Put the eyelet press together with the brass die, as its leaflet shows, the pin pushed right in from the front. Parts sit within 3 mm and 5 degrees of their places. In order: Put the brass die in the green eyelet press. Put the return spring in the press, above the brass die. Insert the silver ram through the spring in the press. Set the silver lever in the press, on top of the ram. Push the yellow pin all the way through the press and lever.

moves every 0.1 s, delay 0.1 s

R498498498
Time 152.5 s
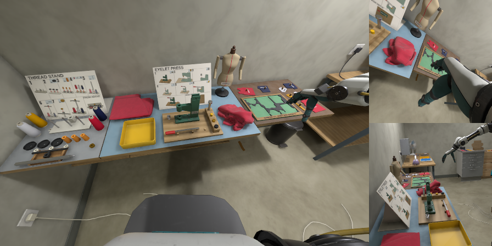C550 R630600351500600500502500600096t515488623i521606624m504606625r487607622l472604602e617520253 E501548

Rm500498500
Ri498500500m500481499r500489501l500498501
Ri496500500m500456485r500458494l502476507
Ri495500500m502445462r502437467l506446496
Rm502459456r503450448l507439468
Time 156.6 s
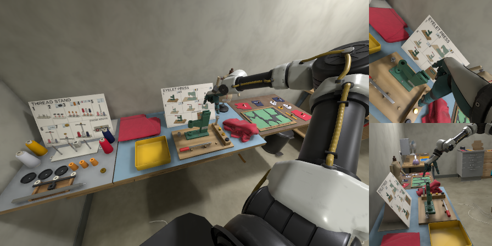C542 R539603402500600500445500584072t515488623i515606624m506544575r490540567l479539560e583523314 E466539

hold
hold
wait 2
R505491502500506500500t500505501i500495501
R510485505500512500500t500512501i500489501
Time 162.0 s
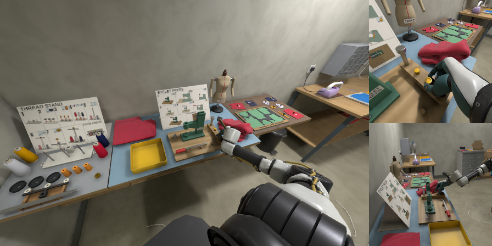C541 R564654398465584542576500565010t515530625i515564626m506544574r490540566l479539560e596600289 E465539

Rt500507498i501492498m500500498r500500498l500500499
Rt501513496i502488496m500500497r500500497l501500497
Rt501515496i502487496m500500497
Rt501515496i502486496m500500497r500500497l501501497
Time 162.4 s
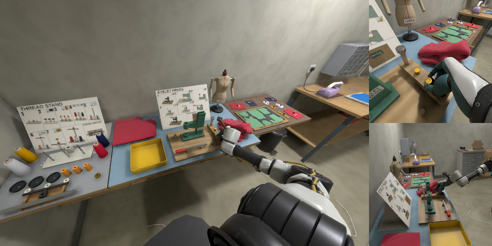C541 R564654398465584542576500565008t515530624i516562625m506544573r490540564l479539558e596600289 E465539

Rm500500497r500500497
Rm500500497l500500498
Rt502515496i502486495m500500497r500500497l500500498
hold
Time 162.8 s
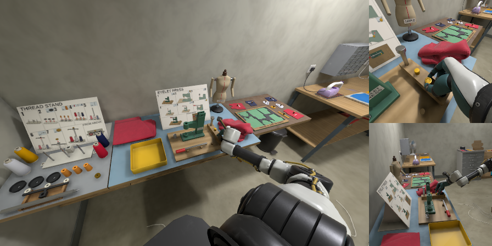C541 R564654398465584542576500565007t515531624i515562626m506544569r490540561l479540555e596600289 E465539

R500497499m500500497r500501497l500501498
R500490499
R498481499500501500500m500500497r500501498l500501498
R488476496500504500500
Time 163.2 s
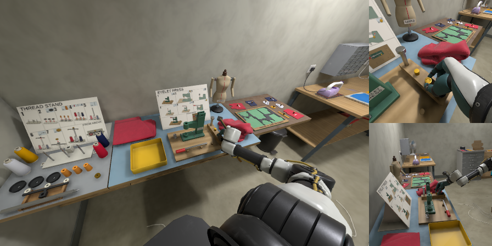C541 R564652398465584542576500564007t515531624i515562625m506544566r490541558l478541553e597598290 E465539

R477477493500509500500m500501497r500501499
R465483490500512500500
R458489489500514500500
R452495488500515500500r499501499l500501499
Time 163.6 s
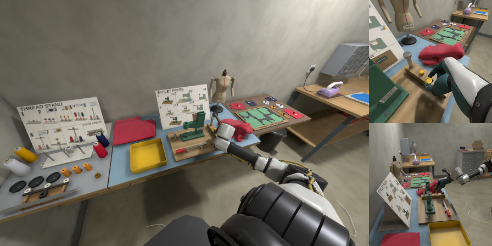C541 R554644395471584546584500554008t515531624i515562625m506545562r490542557l478541551e588608290 E465539

R447498489500517500500
R444501490500518500500
R441502491500518500500
R440504493500519500500
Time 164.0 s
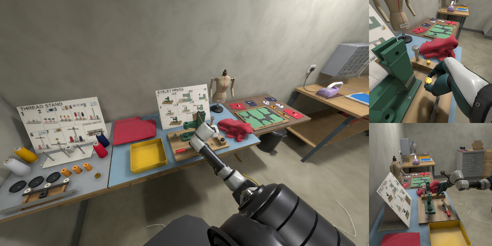C541 R535645392482584552594500534008t515531624i515562625m506545562r490542556l478542551e553630290 E465539

R438504497500520500500
R440505504500519500500
R446504513500518500500
R456503520500516500500
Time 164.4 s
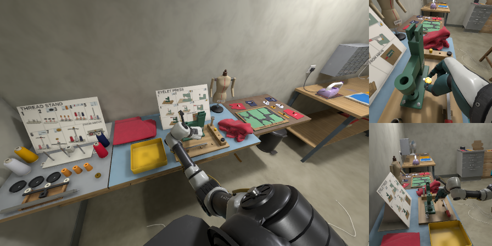C541 R516647393493584554599500512008t515531624i515562625m506545562r490542556l478542551e527630292 E465539

R472501521500512500500
R487500517500508500500
R497499509
hold
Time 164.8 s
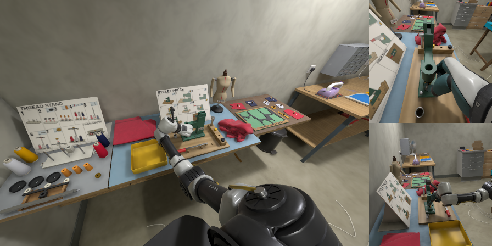C541 R507648400502584554600500497008t515531624i515562625m506545562r490542556l478542551e511621301 E465539

hold
hold
hold
R500500498
R500502497501500499500
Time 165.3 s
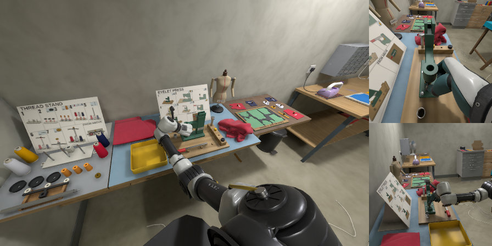C541 R506648401502584554600500497008t515531624i515562625m506545562r490542556l478542551e510620302 E465539

R500503497
R500504498
R500504499
R500505499
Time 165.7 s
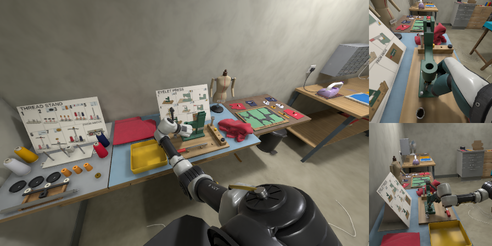C541 R507650401502583555600499497008t515531624i515562625m506545562r490542556l478542551e510621302 E465539

R499504499
R499504499
R499504499
R500504499
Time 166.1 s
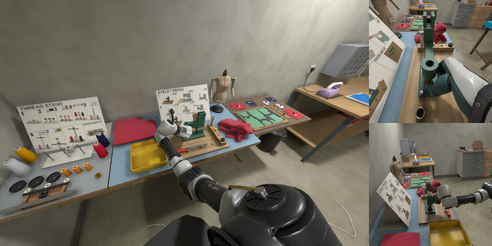C541 R507652401502584555600499497008t515531624i515562625m506545562r490542556l478542551e510621301 E465539

R500503498
hold
R499499499
hold
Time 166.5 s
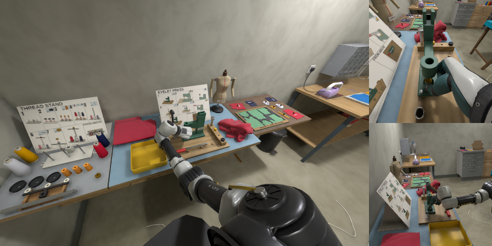C541 R507653400502583555600499497008t515531624i515562625m506545562r490542556l478542551e510621301 E465539

hold
Rt501509497i502491497
Rt500502499i500498499
Rt500498500i500501500
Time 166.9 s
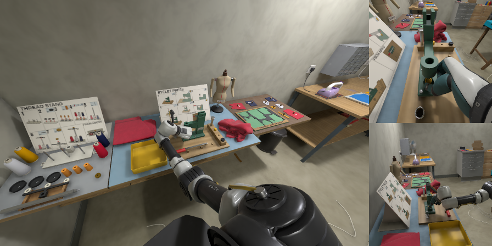C541 R506653401502583555600499497008t515531624i515563625m506545562r490542556l478542551e510621301 E465539

Rt500496500i500503500
Rt500494500i500505500m500500501r500500501l500499501
Rm500499505r500500503l500498503
Rt500498500i500502500m500499506r500499504l501498505
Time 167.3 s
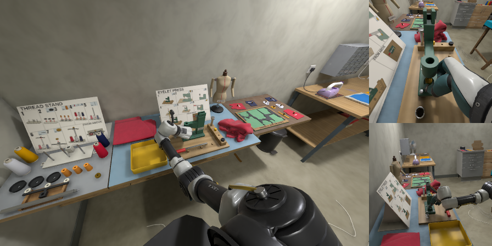C541 R506653401502583555600499497013t515528624i515566625m506545562r490542556l478542551e510621301 E465539

Rm500500506r500498507l501497504
R500497496t500498500i500502500m500501504r500500504l501499505
R500494488m500501503r500500503
R497490481499499499500m500500502r500500502
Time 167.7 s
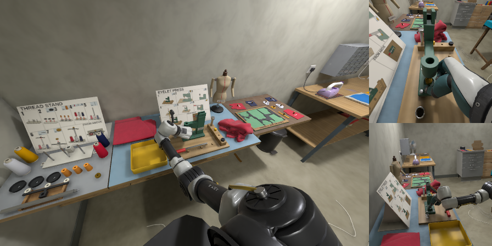C541 R506653400502583555600499497017t515525624i515569626m506545569r490541563l478539556e510621301 E465539

R487488480495494498500m500500502r500500502l500500502
R478488485491490497500r500500502
R473491491488487497500m500500502
R474493495486487496500r500499501l501500500
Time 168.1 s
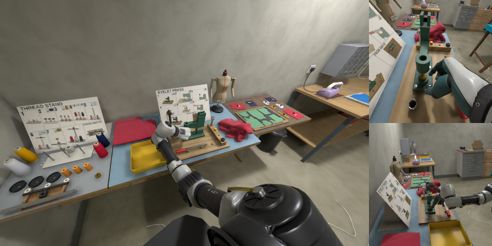C541 R502650394501586550600497503020t515523624i515571626m506545572r490541565l478539559e509623297 E465539

R476494499486486496500m500499501
R478494501486486496500m500499501
R479495504487486497500
R481497506487486497500
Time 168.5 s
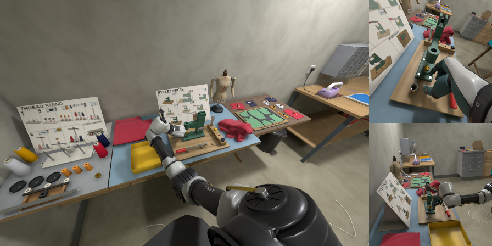C541 R492649393497595532597495524019t515523624i515571626m507544574r490540566l479539559e502618301 E465539

R484499510487486496500
R488501513487486496500
R494502516487486496500
R499502516487487497500
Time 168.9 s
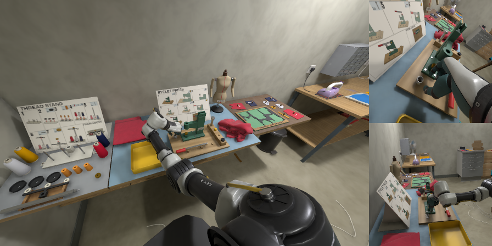C541 R487649396498599517592496540019t515523624i515571626m507544574r490540566l479539559e499612305 E465539

R502502513489489497500
R503500509492491498500
R502500503
hold
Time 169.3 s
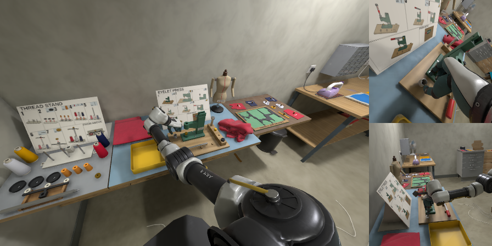C541 R487651401500600501585499553019t515523624i515571626m507544574r490540566l479539559e498604312 E465539

hold
hold
R499506498500500500500t500501500i500498500
R499514497t500503500i500496499
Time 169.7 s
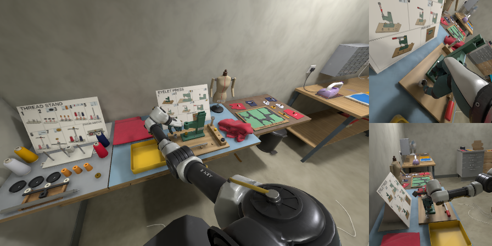C541 R487651401500600500584500555019t515523624i515571626m507544574r490540566l479539559e498604313 E465539

R499520497t500499500i500499500
R500519498t500500501
R500513499t500499500
R500506499
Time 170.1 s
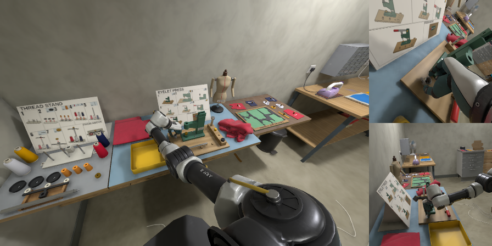C541 R487658401500600500584500555018t515524625i515570625m507544574r490540566l479539559e498604313 E465539

hold
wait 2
Rt500504500i500495500
hold
Rt500504500i500494500
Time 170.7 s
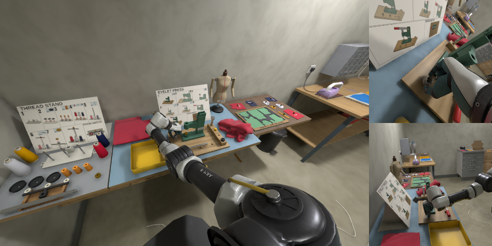C541 R487659401500600500584500555017t515525624i515569626m507544574r490540566l479539559e498603313 E465539

Rt500504500i500494500
Ri500496500
Ri501495498
Rt501509497i502490496m500500497r500500497l500500498
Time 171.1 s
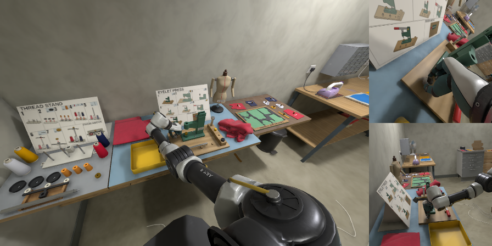C541 R487659401500600500584500555011t515528625i515564626m507544574r490540566l479539559e498603313 E465539

Rt501514496i502486495
Rm500500497r500500497l501500497
Rt501514496m500500497r500500497
Rm500500497l501501497
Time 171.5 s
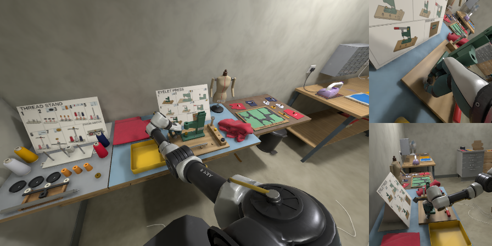C541 R487660401500600500584500555010t515528624i515562625m507544571r490540563l479539557e498603313 E465539

Rm500500497r500500497
hold
Rm500500497r500501497l500500498
hold
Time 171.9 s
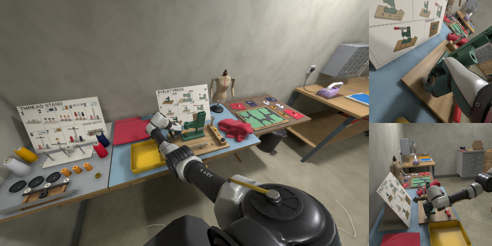C541 R487659401500600500584500555009t515529624i515562625m507544567r490540560l479540554e498603313 E465539

R500498498
Rm500500497r500501498l500501498
hold
R500498498
Rm500501499r499501499l500501499
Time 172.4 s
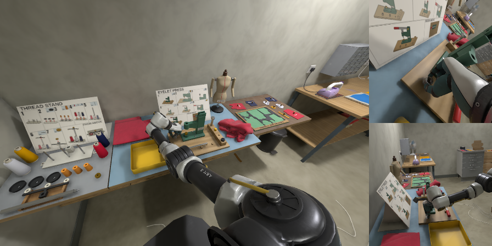C541 R487660401500600500584500555010t515529624i515562625m507544563r490541557l478541552e498604313 E465539

hold
R500496498
R500487498500499500500
R500476498500497500500
R501467498500491500500
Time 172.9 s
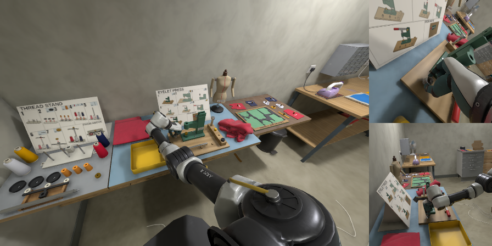C541 R487657401500600500583500555010t515529624i515562625m507545562r490542556l478542551e498604312 E465539

R503464498500484500500
R505463498500479500500
R507463498500478500500
R508464497500478500500
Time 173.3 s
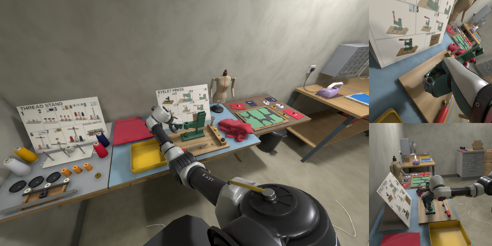C541 R488645400500600500570500571010t515529624i515562625m507545562r489542556l478542551e502609310 E465539

R510465497500478500500
R511466497500478500500
R514466498500478500500
R516467498500478500500
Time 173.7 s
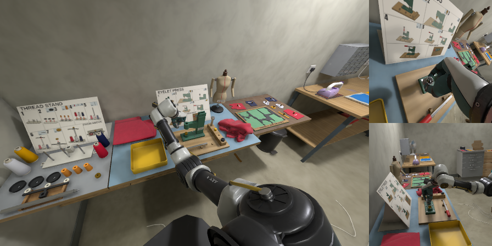C541 R492632400500600500548500588010t515529624i515562625m507545562r489542556l478542551e508614309 E465539

R519470498500479500500
R523476499500478500500
R527482501500479500500
R526494502500481500500
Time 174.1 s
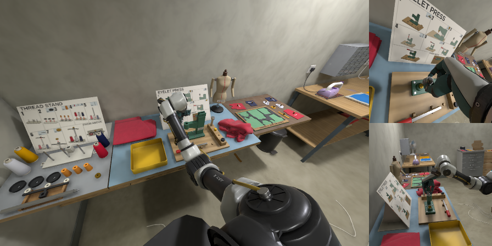C541 R500623400500600500521500598010t515529624i515562625m507545562r489542556l478542551e517615311 E465539

R521503503500484500500
R512506501500490500500
hold
hold
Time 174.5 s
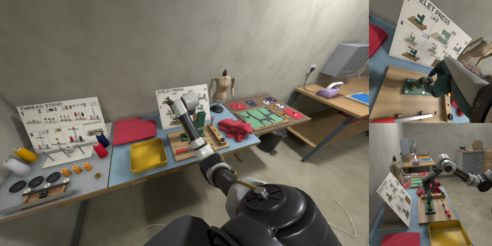C541 R507624401500600500503500600010t515529624i515562625m507545562r489542556l478542551e530616313 E465539

hold
hold
R500498499
R500498500
R500498500
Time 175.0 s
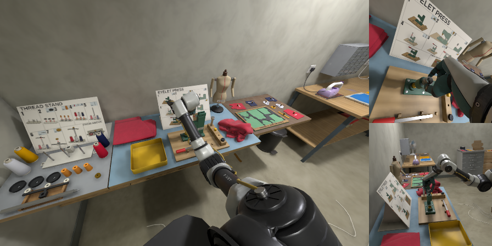C541 R507624401500600500503500600010t515529624i515562625m507545562r489542556l478542551e531616313 E465539

hold
hold
R500501499499500500500
R499503499498500500500
R499505499498500500500
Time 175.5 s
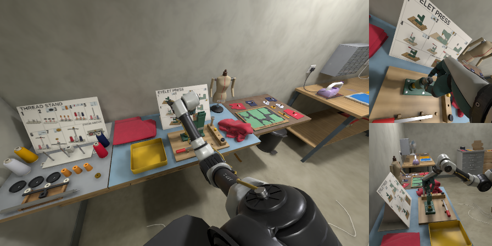C541 R507624401500600499503501600010t515529624i515562625m507545562r489542556l478542551e531616313 E465539

R498504499498500500500
hold
hold
R500499498
